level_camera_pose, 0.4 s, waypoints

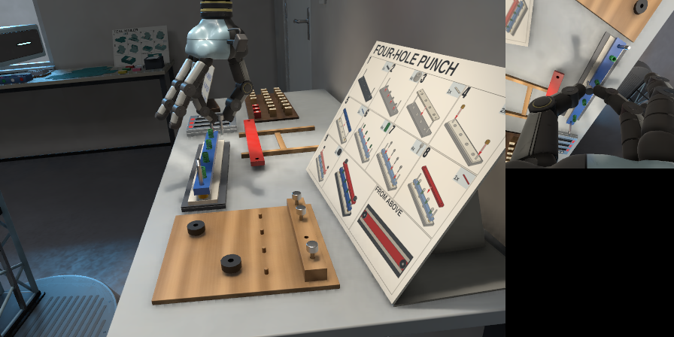R -83 203 756, -8 100 -5, -88 -9 -47, 12, tips 0 -19 175, 30 101 173, 0 16 178, -30 111 169. Base. Camera 360, -3 40 91, 100 8 0
R479551439492600495412491453012t500500500i500500500m500500500r500500500 B500500500

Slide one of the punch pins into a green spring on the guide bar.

R468550461491600495412490453000t500504499m500494498r500501499
